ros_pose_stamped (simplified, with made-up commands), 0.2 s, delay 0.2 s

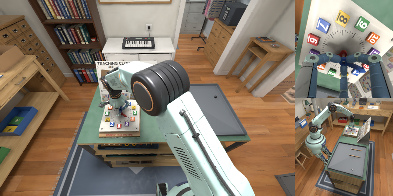R 456 381 88, 0 1 -100, 100 -1 0, 16, tips 0 -17 132, 14 7 131, -14 8 132. Base. Head 0 50. Camera 47 210 702, 64 0 -77, 0 -100 0
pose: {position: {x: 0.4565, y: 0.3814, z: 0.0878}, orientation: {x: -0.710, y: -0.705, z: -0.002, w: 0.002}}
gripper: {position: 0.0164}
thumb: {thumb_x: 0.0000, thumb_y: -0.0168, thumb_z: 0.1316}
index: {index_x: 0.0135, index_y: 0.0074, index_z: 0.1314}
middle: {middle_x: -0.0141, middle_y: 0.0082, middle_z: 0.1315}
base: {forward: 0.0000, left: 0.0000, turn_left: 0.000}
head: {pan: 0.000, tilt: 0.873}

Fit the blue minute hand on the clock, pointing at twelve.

pose: {position: {x: 0.4546, y: 0.3836, z: 0.0847}, orientation: {x: -0.707, y: -0.708, z: -0.007, w: -0.001}}
gripper: {position: 0.0019}
thumb: {thumb_x: 0.0000, thumb_y: -0.0129, thumb_z: 0.1291}
index: {index_x: 0.0058, index_y: 0.0036, index_z: 0.1267}
middle: {middle_x: -0.0069, middle_y: 0.0043, middle_z: 0.1270}
head: {pan: 0.002, tilt: 0.873}
